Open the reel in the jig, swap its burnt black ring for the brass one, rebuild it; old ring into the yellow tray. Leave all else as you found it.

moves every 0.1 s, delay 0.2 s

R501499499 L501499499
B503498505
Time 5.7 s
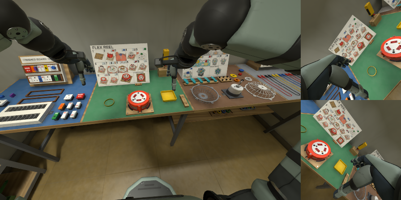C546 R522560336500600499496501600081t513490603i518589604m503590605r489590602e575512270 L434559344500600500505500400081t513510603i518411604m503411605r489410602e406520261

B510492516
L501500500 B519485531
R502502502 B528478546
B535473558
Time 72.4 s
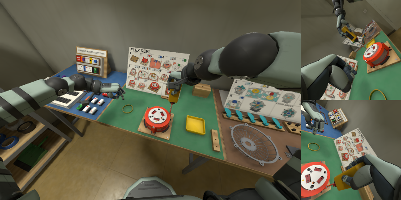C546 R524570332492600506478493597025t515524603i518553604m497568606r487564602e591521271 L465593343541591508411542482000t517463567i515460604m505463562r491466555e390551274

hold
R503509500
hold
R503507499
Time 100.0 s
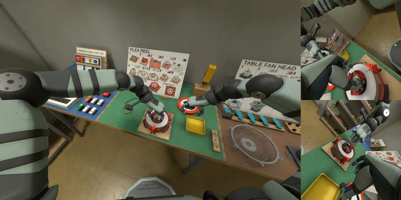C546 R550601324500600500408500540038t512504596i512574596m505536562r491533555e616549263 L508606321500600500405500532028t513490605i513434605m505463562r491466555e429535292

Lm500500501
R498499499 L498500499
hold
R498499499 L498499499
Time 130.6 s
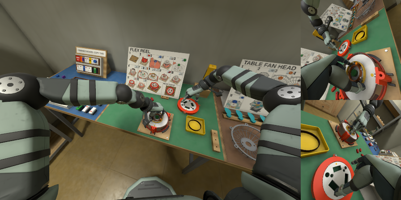C546 R563617358500600500400500498056t513493604i512586605m505537562r492534555e592548294 L509614328500600501411500454042t514497605i513422605m506462553r492464547e426538294

hold
L499500499
hold
hold
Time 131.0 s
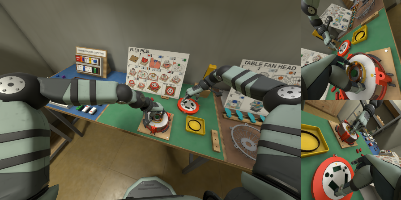C546 R563617358500600500400500498056t513493604i512586605m505537562r492534555e592548294 L509614327499600501411500454043t514497605i513422605m506462553r492464547e427538294

Lt500492500i500508501
Lt500499500i500500501
Lt500501500i500499500
hold
Lt500501500i500501500
Lt500502500i500499500
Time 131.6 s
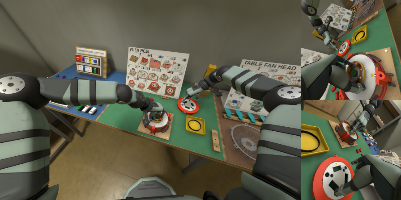C546 R563617358500600500400500498056t513493604i512586605m505537562r492534555e592548294 L509614327499600501411500454045t514498605i513419605m506462553r492464547e426538294

Lt500506500i500496500
Lt499510499i500493499m500501504r500501504
Lt499510498i500496499m500502506
Lt499507498i500499500m500501507r500501504
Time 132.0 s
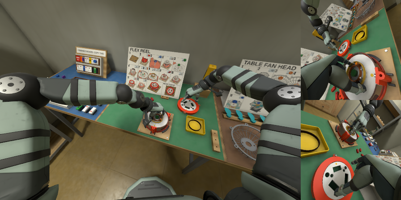C546 R563617358500600500400500498056t513493604i512586605m505537562r492534555e592548294 L509614327499600501411500454050t514502605i513416605m506462553r492464547e426538294

Lt499502499m500500505r500501504
Lt500499501m500499504r500501504
Lt500498501r500501504
Lt500498501
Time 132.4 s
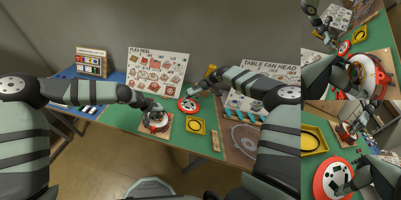C546 R563617358500600500400500498056t513493604i512586605m505537562r492534555e592548294 L509614327500600501411500454059t513510603i513413605m506464560r492465552e426538294

L499494499
L499485499
L499479507500499500500
L499480523500497500500
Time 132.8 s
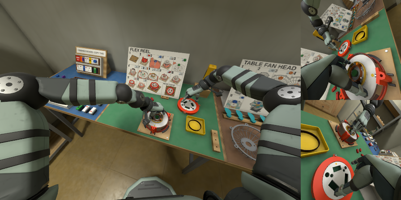C546 R563617358500600500400500498056t513493604i512586605m505537562r492534555e592548294 L509614327500600501411500454057t512508604i513414605m506463562r492466555e426538293

L500486536500495500500
L500494544500493500500
L499500546500493500500t500497501i500502501
L499502546500493500500t500492502i500507502m500500499r500500499
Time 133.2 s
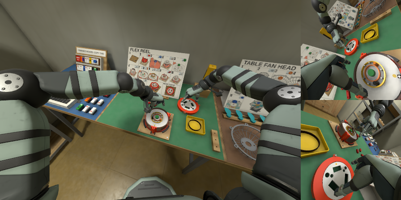C546 R563617359500600500400500498056t513493604i512586605m505537562r492534555e592548294 L510606339499600501414500450057t512508604i513414605m506463562r492466556e429535293

L499510538500494500500t500496500i500503500m499500500r500501500e520520514
L499523526500495499500t500495500i500504500r500501500
L499528515t500494499i500505499m500500501r500500501
L499524506501499500500t500491500i500506499
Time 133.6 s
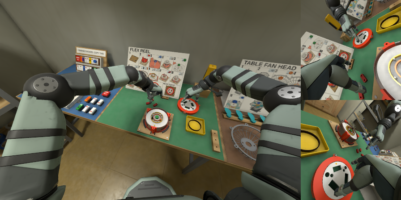C546 R563617358500600500400500498056t513493604i512586605m505537562r492534555e592548294 L510609357499600500419499442048t513502605i513419606m505463562r492467555e438541297

L499515500t500490499
L499507498t500496500i500505499
L499502498t500498500i500503500
Lt500498500i500504500
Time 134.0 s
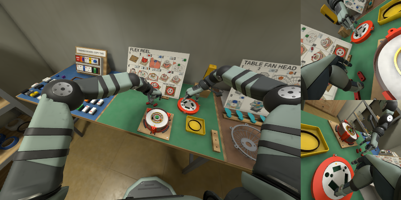C546 R563617358500600500400500498056t513493604i512586605m505537562r492534555e592548293 L510618360500600500420500440035t513492605i513426606m505463563r492466556e440547301

Lt500499500i500502500r500500499
Lt500494500i500507500m500500498r500500498
Lt500499500i500502500m499500500r500500499
L499503499t500498500i500503500m500501500
L498508499t500501500i500499500m500500501r500500501
